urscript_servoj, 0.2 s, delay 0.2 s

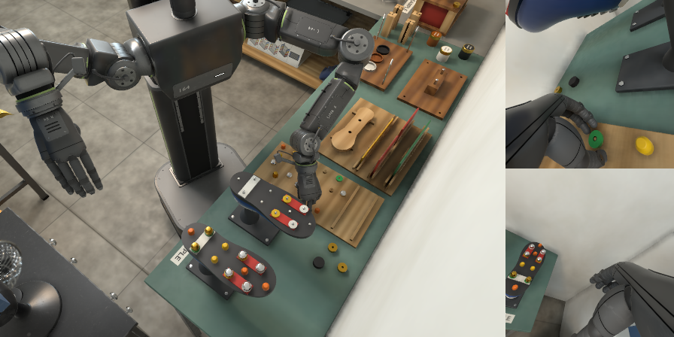R joints 6 122 25 100 -65 76 -158, 434 -368 476, 0 0 -100, 100 0 0, 81, tips 13 -10 103, 18 89 104, 3 90 105, -11 90 102, -24 88 86. L joints 91 38 -123 108 37 -43 80, 520 108 23, 0 0 -100, -94 34 0, 30, tips 13 -18 104, 20 -60 105, 5 -60 105, -8 -33 55, -18 -33 50. Torso joints 662. Base. Camera 891 -315 1015, -47 30 -83, 52 85 2
servoj([0.1001, 2.1301, 0.4304, 1.7488, -1.1261, 1.3205, -2.7517]) # right
rq_move(0) # right
set_thumb([0.013, -0.010, 0.103]) # right
set_index([0.018, 0.089, 0.104]) # right
set_middle([0.003, 0.090, 0.105]) # right
set_ring([-0.011, 0.090, 0.102]) # right
set_little([-0.024, 0.088, 0.086]) # right
servoj([1.5965, 0.6679, -2.1405, 1.8792, 0.6501, -0.7547, 1.3935]) # left
rq_move(161) # left
set_thumb([0.013, -0.018, 0.104]) # left
set_index([0.020, -0.060, 0.105]) # left
set_middle([0.005, -0.060, 0.105]) # left
set_ring([-0.008, -0.033, 0.055]) # left
set_little([-0.018, -0.033, 0.050]) # left
set_torso([0.662])
set_base([0.000, 0.000, 0.0000])

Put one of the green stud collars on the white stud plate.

rq_move(202) # left
set_thumb([0.013, -0.023, 0.104]) # left
set_index([0.020, -0.053, 0.105]) # left
set_middle([0.005, -0.052, 0.105]) # left
set_little([-0.017, -0.033, 0.049]) # left
set_base([0.000, 0.000, 0.0001])
